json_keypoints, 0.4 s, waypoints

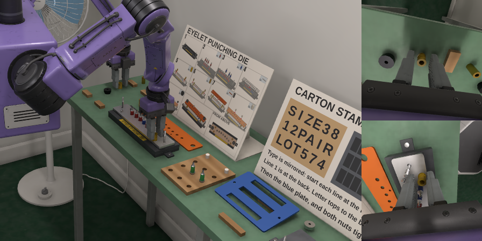R 439 -68 56, 0 0 -100, -98 -18 0, 22. L 481 363 21, 0 0 -100, 98 18 0, 29. Base. Camera -154 -1363 902, 40 77 -49, 90 -42 8
{"right": {"points": [439.3, -68.2, 176.3, 460.0, -64.3, 56.3, 419.0, -71.8, 56.3]}, "left": {"points": [481.2, 363.0, 140.5, 505.1, 367.4, 20.5, 456.8, 358.6, 20.6]}, "base": [0.0, 0.0, 0.000]}

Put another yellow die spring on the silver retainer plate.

{"right": {"points": [454.1, -89.1, 235.2, 474.1, -85.4, 115.1, 433.1, -92.7, 115.3]}, "left": {"points": [481.7, 362.6, 140.8, 494.7, 365.4, 20.7, 467.7, 360.5, 20.8]}, "base": [0.2, 0.0, -0.001]}
